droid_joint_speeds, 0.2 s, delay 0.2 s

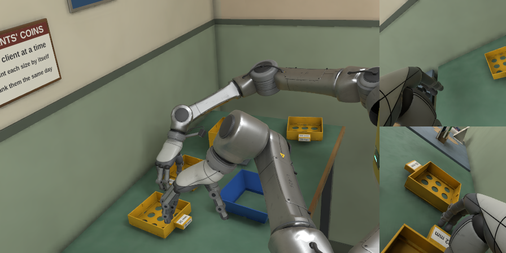R joints 73 53 -87 62 -50 45 122, 737 -205 31, 0 0 -100, 47 88 0, 52, tips 13 17 134, 25 85 136, 7 85 135, -11 43 71. L joints 65 68 -45 135 63 -94 76, 580 216 240, 0 0 -100, -100 0 0, 104, tips 9 10 133, 25 -112 135, 6 -113 135, -11 -113 131. Torso joints 638. Base. Camera 438 927 807, 17 -88 -44, -98 -14 -10

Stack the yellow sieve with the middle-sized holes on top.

[0.00, 0.00, 0.00, 0.00, 0.00, 0.00, 0.00, 0.61, 0.001, 0.008, 0.000, 0.000, -0.005, 0.000, 0.000, -0.013, 0.000, 0.000, 0.000, 0.000, 0.00, 0.00, 0.00, 0.00, 0.00, 0.00, 0.00, 0.00, 0.000, 0.000, 0.000, 0.000, 0.000, 0.000, 0.000, 0.000, 0.000, 0.000, 0.000, 0.000, 0.000, 0.000, 0.000, 0.00]
